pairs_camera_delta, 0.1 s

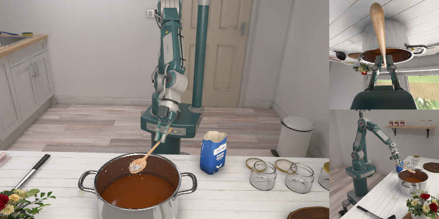R -15 98 892, -25 96 -11, 90 19 -39, 9. Base. Camera 647, 1 -91 -42

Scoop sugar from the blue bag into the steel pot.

position x=-3 y=-7 z=-7 rotation rx=+5.9 ry=+1.1 rz=-2.3 grip=-9 | base forward=+0 left=+0 turn_left=+0.0
